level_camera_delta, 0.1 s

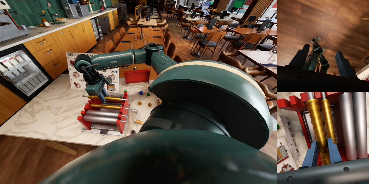R -191 395 338, 13 99 0, -9 1 -100, 23. L -432 308 -294, 1 100 1, -34 0 94, 61. Base. Head -55 46. Camera 569, 0 72 69, 100 0 0

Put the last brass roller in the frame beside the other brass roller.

R501506500500500503477 L500500500 B500500500 E501500
